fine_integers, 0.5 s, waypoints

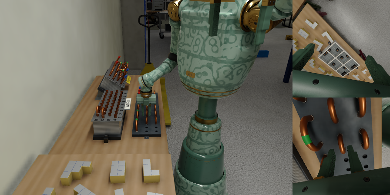R 236 -255 61, 0 -1 -100, -84 54 -1, 27. L 414 413 636, 0 0 -100, -1 100 0, 110. Base. Camera 848 739 727, -47 -77 -43, -85 53 -2
23587,-25481,6062,-14990,27604,-111,2661,41370,41347,63644,-164,31374,30,11000,0,0,0

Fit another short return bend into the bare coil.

23510,-25359,4692,-14999,27637,12,2261,41382,41362,63629,-164,31377,28,11000,-2,0,0
